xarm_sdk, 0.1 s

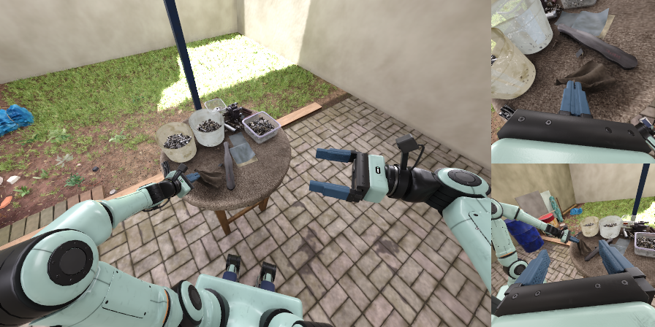R 275 -110 1185, 18 96 -24, 98 -19 -5, 94. L 341 302 901, 74 -19 -64, -52 -77 -37, 2. Camera 28 15 1508, 57 12 -81, 21 -98 0
right.set_servo_cartesian([275.4, -109.7, 1184.9, -168.8, -76.1, 68.0])
right.set_gripper_position(850)
left.set_servo_cartesian([341.1, 301.7, 901.0, -150.1, -42.2, -54.7])
left.set_gripper_position(15)

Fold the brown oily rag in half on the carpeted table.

right.set_servo_cartesian([275.4, -109.8, 1184.9, -168.8, -76.1, 68.0])
left.set_servo_cartesian([343.3, 274.0, 904.1, -146.8, -39.7, -60.2])
left.set_gripper_position(0)
